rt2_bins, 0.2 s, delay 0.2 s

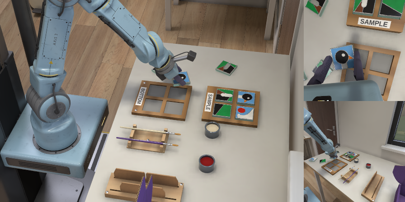R 467 173 62, 52 20 -83, 36 -93 0, 57. Camera 672 -1070 1193, -17 70 -70, 98 21 -3

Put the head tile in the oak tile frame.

0 125 119 126 128 128 106 81
